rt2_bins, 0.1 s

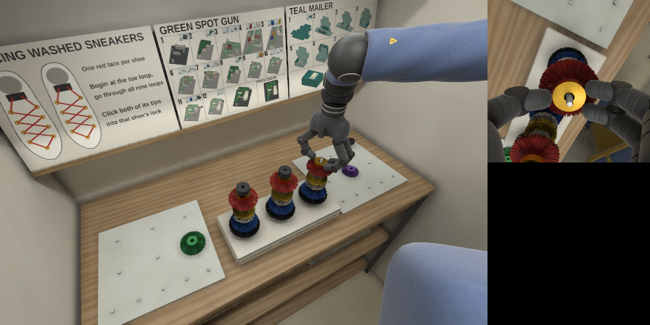R 641 -1 1027, -1 -2 -100, -54 -84 2, 36, tips 0 -31 158, 15 28 160, -15 28 160. Base. Camera 65 141 1542, 72 13 -68, 15 -99 -2

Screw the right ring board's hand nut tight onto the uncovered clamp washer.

0 128 128 128 128 128 128 180 128 128 128 128 128 128 128 128 128 128 128 128
